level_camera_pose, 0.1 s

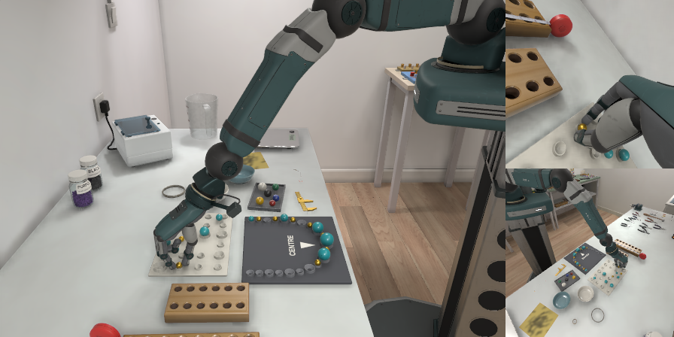R -161 549 672, 0 100 0, -94 0 -35, 3, tips 15 33 124, 16 59 126, 6 43 74. Camera 570, 0 44 90, 100 1 0
R460637418500600500406500465003t500500500i500500500m500500500

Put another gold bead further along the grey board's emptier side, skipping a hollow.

R460637418500600500406500465000t501506498i501497498m500500497
